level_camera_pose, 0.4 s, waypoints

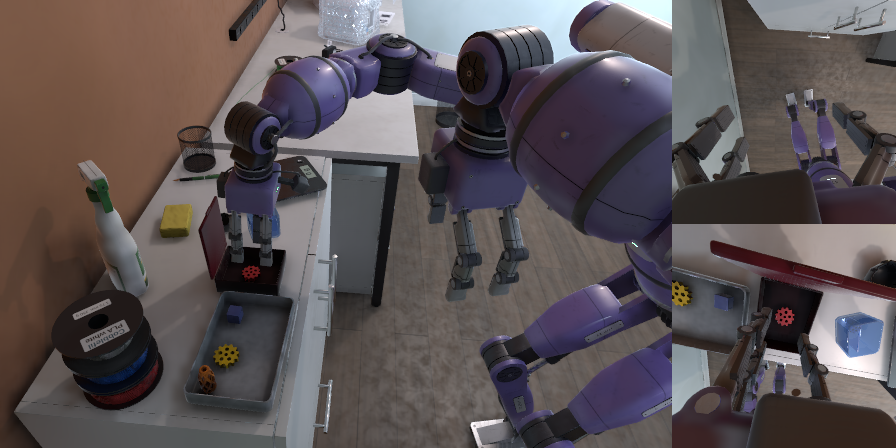R -136 599 658, -7 100 0, 8 0 100, 47. L 165 409 437, 0 100 0, -18 0 98, 128. Camera 688, 2 64 77, 100 -3 0
R466650414493600500508500600047 L541602359500600500482500598128

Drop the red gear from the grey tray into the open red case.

R475639416494600501507500600108
